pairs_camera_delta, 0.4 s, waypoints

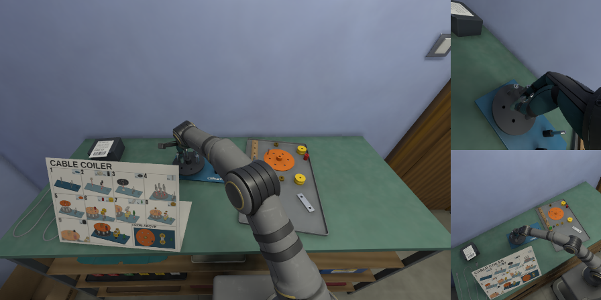R -186 18 787, -16 75 64, -17 -66 74, 4, tips 13 26 104, 14 49 106, 6 38 53. Base. Camera 675, 0 -74 -68

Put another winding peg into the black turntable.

position x=-13 y=+20 z=+30 rotation rx=+0.5 ry=-5.0 rz=-4.0 grip=-4 thumb thumb_x=+2 thumb_y=+12 thumb_z=-3 index index_x=+2 index_y=-11 index_z=-4 middle middle_x=+0 middle_y=+0 middle_z=+0 | base forward=+0 left=+0 turn_left=+0.0
